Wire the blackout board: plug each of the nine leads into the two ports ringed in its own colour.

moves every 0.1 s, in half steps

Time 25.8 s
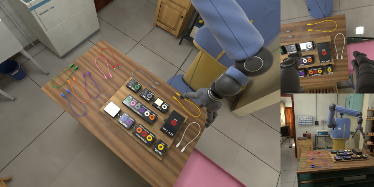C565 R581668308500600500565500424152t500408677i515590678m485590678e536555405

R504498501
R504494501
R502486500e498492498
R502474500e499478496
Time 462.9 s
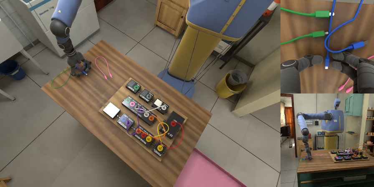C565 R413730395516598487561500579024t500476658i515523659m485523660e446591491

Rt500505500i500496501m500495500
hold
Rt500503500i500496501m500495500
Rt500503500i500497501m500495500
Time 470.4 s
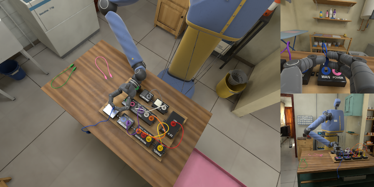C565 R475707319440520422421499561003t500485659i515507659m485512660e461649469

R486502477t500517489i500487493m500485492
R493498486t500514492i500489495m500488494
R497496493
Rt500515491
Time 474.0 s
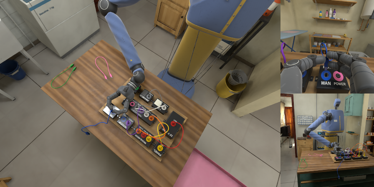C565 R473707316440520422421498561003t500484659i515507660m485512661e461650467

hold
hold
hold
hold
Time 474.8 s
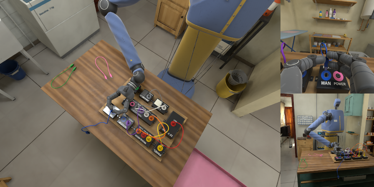C565 R473707316440520422421498561003t500484659i515507660m485512661e461650467

hold
hold
hold
hold
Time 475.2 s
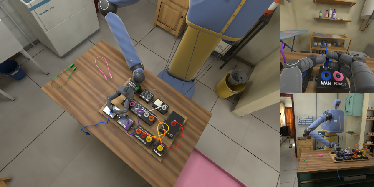C565 R473707316440520422421498561003t500484659i515507660m485512661e461650467

hold
hold
hold
hold
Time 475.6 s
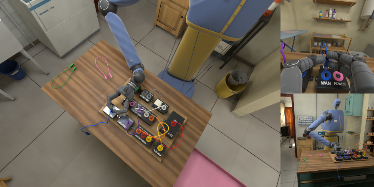C565 R473707316440520422421498561003t500484659i515507660m485512661e461650467

hold
hold
R504498503500500498500
R507500507502500498500
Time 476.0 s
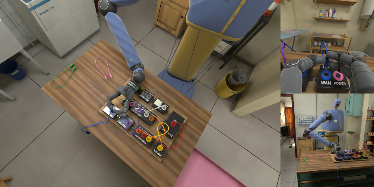C565 R473707317440521423421499561003t500484659i515507660m485512661e461649468

R508500510502500498500
R508500512503500496500
R506500509503500496500e492486509
R507504507502498498500
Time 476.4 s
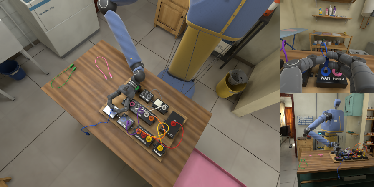C565 R473708319441524423421499561003t500484659i515507660m485512661e461648469

R507506504
R504508503
R502506500
R500506498
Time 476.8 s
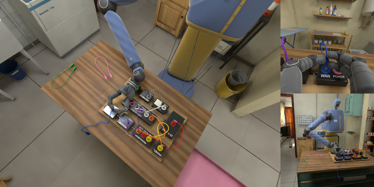C565 R474710319441524423420499560003t500484659i515507660m485512661e461648469

R501506496
R500506498
R504504503
R504496501t500518489i500487493m500485492
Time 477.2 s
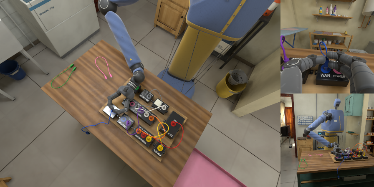C565 R473712318441524423420499560003t500484659i515507660m485513661e461649469

R502496498
hold
hold
hold
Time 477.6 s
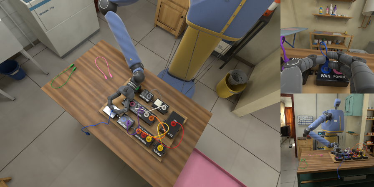C565 R473712318441524423420499560003t500484660i515507660m485513661e461649469

hold
Rt500519487i500486492m500483491
Rt500520486i500485491m500483490
hold
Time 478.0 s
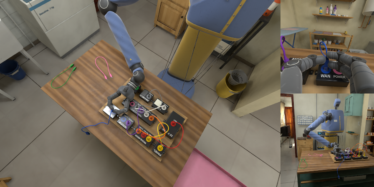C565 R473712318441524423420499560003t500485659i515507660m485512661e461649469

hold
hold
hold
hold
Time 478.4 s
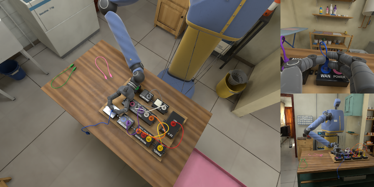C565 R473712318441524423420499560003t500485659i515507660m485512661e461649469

hold
hold
hold
hold
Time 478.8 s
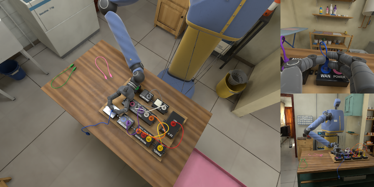C565 R473712318441524423420499560003t500485659i515507660m485512661e461649469

hold
R504500501
R504500501500502500500
R505502503
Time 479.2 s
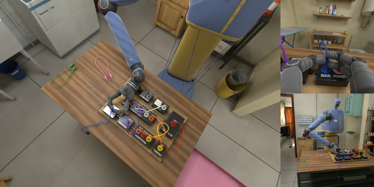C565 R473712318441524423420499561003t500485659i515507660m485512661e461649469

R509506506
R509510506
R507512504
R505516503
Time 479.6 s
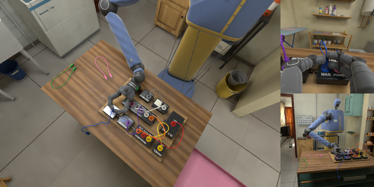C565 R473712319441524423421499561003t500485659i515507659m485512661e462650469

R505518503
R505518503502498500500
R505520503
R502498500500500500500
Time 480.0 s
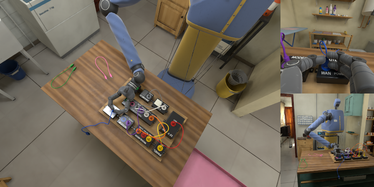C565 R474714319441524423421499561003t500484659i515507659m485512661e462651468

R504496503
hold
hold
hold
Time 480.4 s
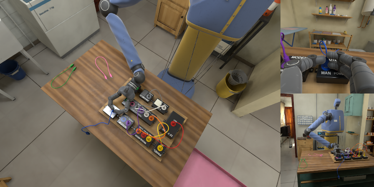C565 R474714319440524423421499561003t500484659i515507659m485512661e462652469

hold
Rt500518488i500487493m500485491
Rt500515491i500489495m500487493
R504496503i500490495m500488493
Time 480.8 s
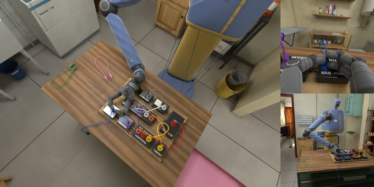C565 R474714319440524423421499561003t500484660i515507659m485512661e462652469

Rt500508494i500498498m500495496
Rt500497497i500510500m500506498
Rt500489500i500518501m500513499
Rt500488501i500519502m500513500
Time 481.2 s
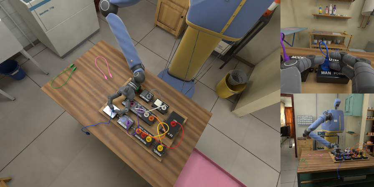C565 R474714319441524423421499561012t500481658i515514659m485517659e462652469

R504496503502498500500t500490501i500512502
Rt500497499i500505500m500504500
R504498501500500500500t500500499i500501500m500501500
hold
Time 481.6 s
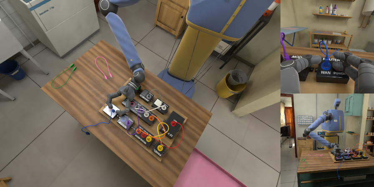C565 R474714319441524423420499561031t500473658i515526660m485526660e462651469

hold
hold
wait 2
R502496500500494500500
R502496500500486500500
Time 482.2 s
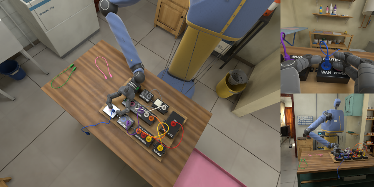C565 R474714319442524422420499560031t500473659i515526660m485526660e462651470

R500494502500476500500
R500494502500464500500e468440555
R500494502498450500500
R500496502498440498500
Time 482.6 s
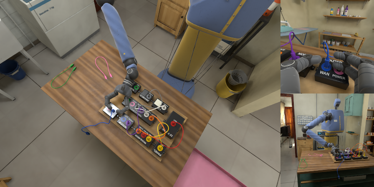C565 R474713318458524413410498543031t500473659i515526660m485526660e456641480

R499496504500436498500e473426554
R498496502500432498500
R498496502500432498500
R498498502500432498500
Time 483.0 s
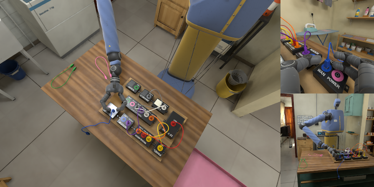C565 R475713318506523403400500494031t500473659i515526660m485526660e452628488

R498496502500432498500e493478474
R498498502500432498500
R498498500500432498500
R500498500500436500500
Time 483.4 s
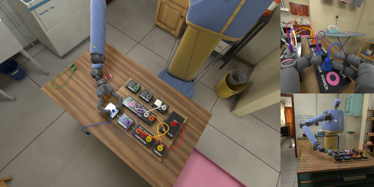C565 R475714318550522416414501448031t500473659i515526660m485526660e451626480

R500496498500444500500
R500496498500454500500
R502496498500468500500
R504494501500480500500
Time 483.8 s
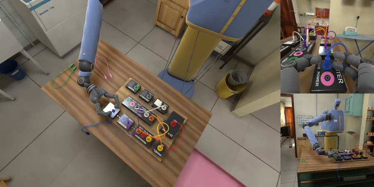C565 R475715319575521437435501424031t500473659i515526660m485526660e453626465

R502494500500488500500
hold
hold
hold
R502494500t500503500i500497500m500498500
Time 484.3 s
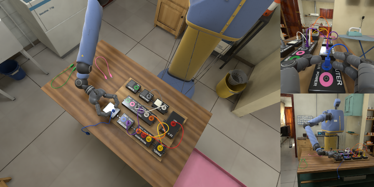C565 R475714319578521441440501420031t500473659i515526660m485526660e453626462

Rt500505500i500495500m500495500
R502494500t500505500i500495500
Ri500495500m500495500
Rt500502500i500495500m500495500
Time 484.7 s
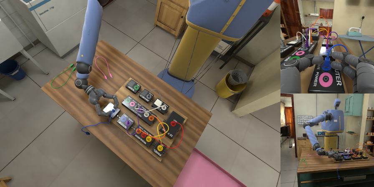C565 R475714318578521441440501420021t500478659i515521660m485521660e453626462

Rt500502500i500495500m500495500
Rt500503500i500495500m500495500
Rt500504500i500495500m500495500
Rt500504500i500495500m500499500
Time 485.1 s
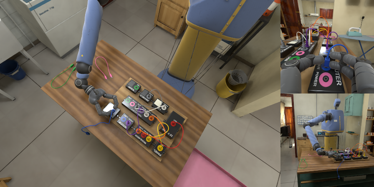C565 R475714318578521441439501420013t500481659i515515660m485516660e453626462

Rt500504500i500495500m500501500
Rt500499500i500495500
Ri500494500
Ri500494499
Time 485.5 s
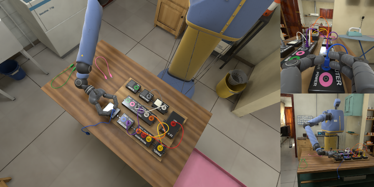C565 R475714319578521441439501420011t500481659i515511661m485517660e453626462

Ri500494499
Rt500506497i500496497m500496498
Rt500514493i500491494m500490495
Rt500521488i500485490m500485492
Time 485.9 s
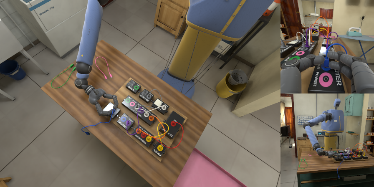C565 R475714318578521441439501420009t500481659i515509661m485516660e453626462

Rt500521487i500484489m500485492
hold
Ri500483490
Rm500485492
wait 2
R502494502
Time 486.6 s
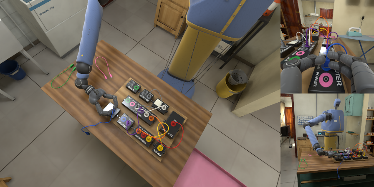C565 R475714318578521441439501420005t500484658i515509660m485515659e453626462

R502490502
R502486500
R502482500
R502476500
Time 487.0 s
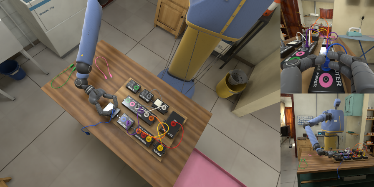C565 R475714318578521441439501420005t500484658i515509660m485515659e453625462

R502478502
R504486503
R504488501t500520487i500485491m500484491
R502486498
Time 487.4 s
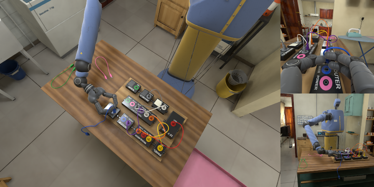C565 R475710319578521441439501420001t500484660i515501657m485514658e452623463

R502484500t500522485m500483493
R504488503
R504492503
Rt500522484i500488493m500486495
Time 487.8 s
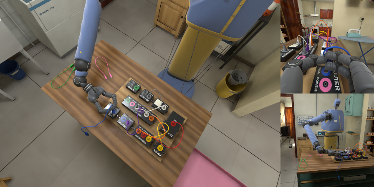C565 R475708319578521441439501420000t500487660i515502657m485504654e452622464

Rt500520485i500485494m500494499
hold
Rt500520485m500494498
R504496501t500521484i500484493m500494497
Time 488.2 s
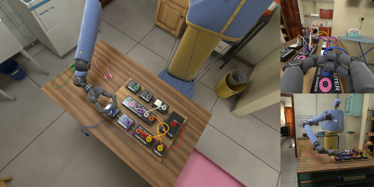C565 R475708319578521441439501420000t500488660i515503657m485500655e452622464

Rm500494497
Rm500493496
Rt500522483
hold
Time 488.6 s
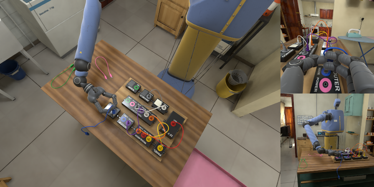C565 R475708319578521441439501420000t500488661i515503658m485500655e452622464

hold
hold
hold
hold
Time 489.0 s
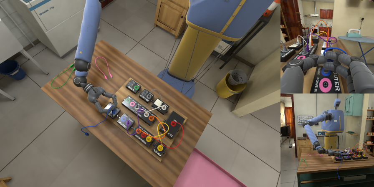C565 R475708319578521441439501420000t500489661i515503658m485500655e452622464

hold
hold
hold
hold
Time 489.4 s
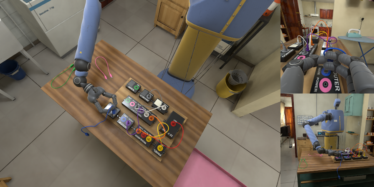C565 R475708319578521441439501420000t500489661i515503658m485500655e452622464

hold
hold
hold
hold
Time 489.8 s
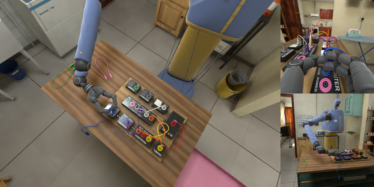C565 R475708319578521441439501420000t500489661i515503658m485500655e452622464

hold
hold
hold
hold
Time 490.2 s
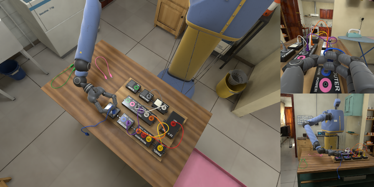C565 R475708319578521441439501420000t500489661i515503658m485500655e452622464

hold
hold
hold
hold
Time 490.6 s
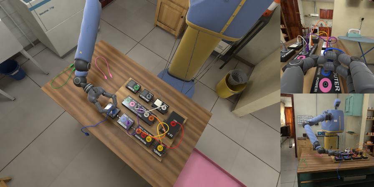C565 R475708319578521441439501420000t500489661i515503658m485500655e452622464

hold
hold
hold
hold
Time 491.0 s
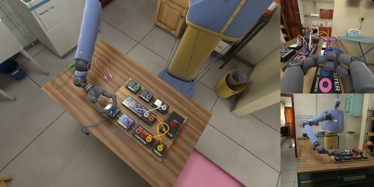C565 R475708319578521441439501420000t500489661i515503658m485500655e452622464

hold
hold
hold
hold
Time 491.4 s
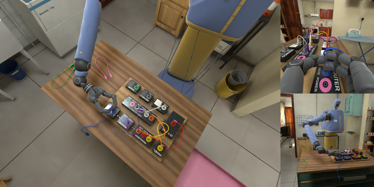C565 R475708319578521441439501420000t500489661i515503658m485500655e452622464

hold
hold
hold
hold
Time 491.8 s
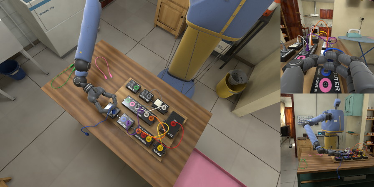C565 R475708319578521441439501420000t500489661i515503658m485500655e452622464

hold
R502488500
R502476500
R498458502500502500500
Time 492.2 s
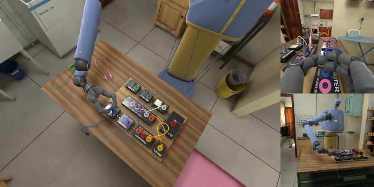C565 R475707318578521441439501420000t500489661i515503658m485500655e452621465

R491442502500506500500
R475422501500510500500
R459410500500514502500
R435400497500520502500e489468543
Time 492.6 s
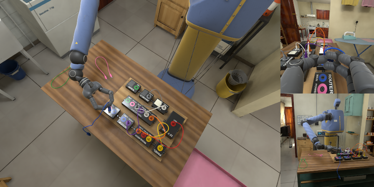C565 R469691318573521436434501425000t500489661i515503658m485500655e449615473

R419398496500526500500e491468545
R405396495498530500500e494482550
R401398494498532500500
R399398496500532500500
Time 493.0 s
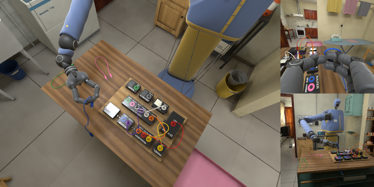C565 R452673317561521424422501438000t500489661i515503658m485500655e448608484

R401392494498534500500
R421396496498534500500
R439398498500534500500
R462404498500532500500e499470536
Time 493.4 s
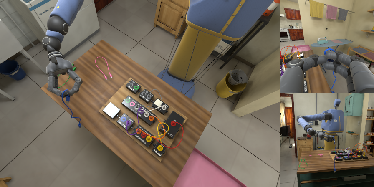C565 R430649315538521410408501461000t500489661i515503658m485500655e447602494

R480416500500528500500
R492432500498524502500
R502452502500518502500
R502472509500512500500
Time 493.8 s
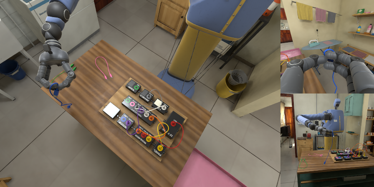C565 R426635315522521405402500478000t500489661i515503658m485500655e447598501

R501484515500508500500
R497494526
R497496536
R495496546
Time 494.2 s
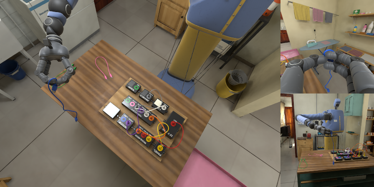C565 R425634320518521404402501482000t500489661i515503658m485500655e448597507

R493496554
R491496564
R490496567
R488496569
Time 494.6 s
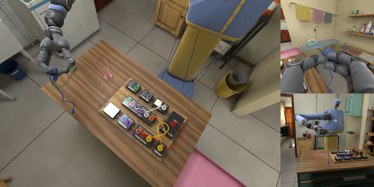C565 R423634330518521404402501482000t500489661i515503658m485500655e450595518

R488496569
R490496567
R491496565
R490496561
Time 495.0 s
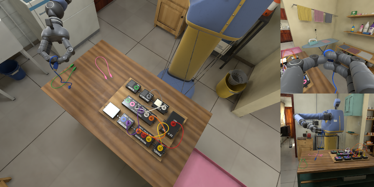C565 R420634347518521404402501482000t500489661i515503658m485500655e453592530

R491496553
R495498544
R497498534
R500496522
